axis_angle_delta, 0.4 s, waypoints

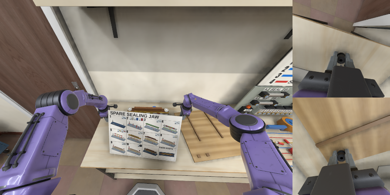R 628 -274 21, 0 0 -100, -100 0 0, 26. L 586 344 13, 0 0 -100, 99 14 0, 25. Base. Camera 133 4 706, 72 3 -69, 5 -100 0

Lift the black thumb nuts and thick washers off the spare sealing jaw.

right position: 0.0 0.0 0.1; gripper: 4.2
left position: 0.0 -0.1 0.0; rotation: -0.01 -0.13 0.99 0.1; gripper: 4.2
base: 0.0 0.0 0.0
